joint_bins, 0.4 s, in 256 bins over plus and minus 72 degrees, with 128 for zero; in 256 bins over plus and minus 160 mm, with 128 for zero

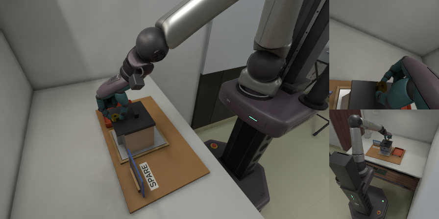R joints -15 25 -26 103 -10 20 32, 582 -89 894, -1 -1 -100, 87 -49 0, 9, tips 16 30 124, 15 64 125, 7 44 65, -9 40 58, -21 41 53. Torso joints 574. Camera 658 314 1240, -40 -66 -63, -87 50 3

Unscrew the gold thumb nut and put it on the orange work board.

184 129 181 125 175 132 28 0 128 128 128 128 128 128 128 128 127 127 129 127 128 129 127 128
